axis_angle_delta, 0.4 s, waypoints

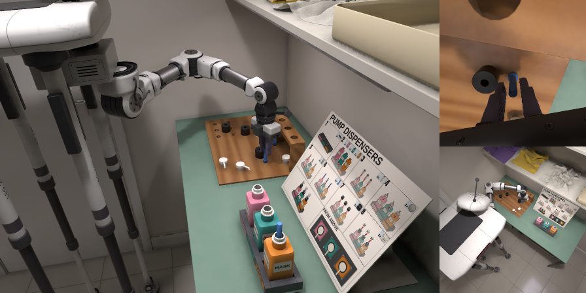R 704 -24 60, 0 0 -100, 37 -93 0, 22. Base. Camera 406 -1012 703, 11 85 -52, 98 -17 -6

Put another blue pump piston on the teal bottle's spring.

position: 0.0 -0.1 0.6; rotation: -0.57 0.32 -0.75 0.4; gripper: 0.7
base: 0.0 0.0 0.0
